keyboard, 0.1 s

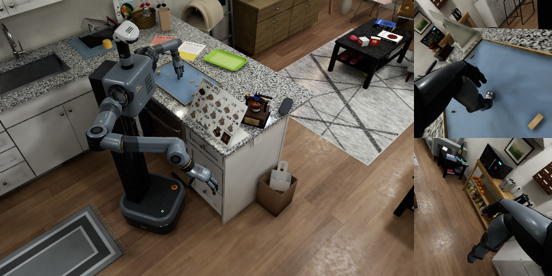R -44 1180 865, 0 100 0, 97 0 -26, 96, tips 16 -13 122, 29 106 123, 6 107 124, -18 107 121. L -260 1438 2114, 0 100 0, -44 0 90, 42, tips 17 -18 124, 26 -76 124, 6 -77 125, -13 -41 66. Base. Camera 1494, -2 71 70, 100 2 0

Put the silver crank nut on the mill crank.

L> d1 f1 w1
